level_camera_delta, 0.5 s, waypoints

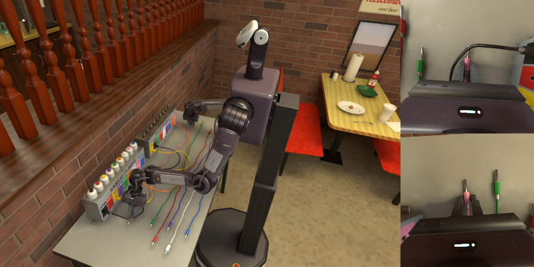R -12 1083 1582, 11 91 41, 97 0 -26, 19. L -286 1083 751, -11 91 -41, -97 0 26, 14. Base. Camera 1878, 3 60 80, 100 -5 0

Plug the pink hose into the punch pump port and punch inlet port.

R500496499500496500481 L502496508500500500486 B500500500
